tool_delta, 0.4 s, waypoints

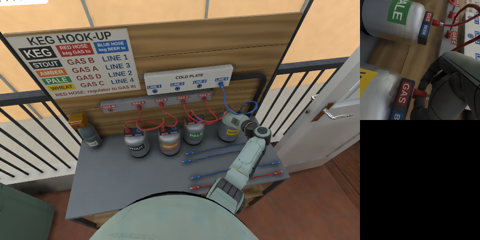R 283 736 647, 20 42 88, -96 -10 26, 5, tips 21 38 129, 25 70 130, 8 54 76, -13 52 67. Base. Camera 953, 0 78 63, 100 0 0

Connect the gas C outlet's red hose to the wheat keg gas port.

R498500499500500500511t501493500i498512501m500499512r500497514 B500500500
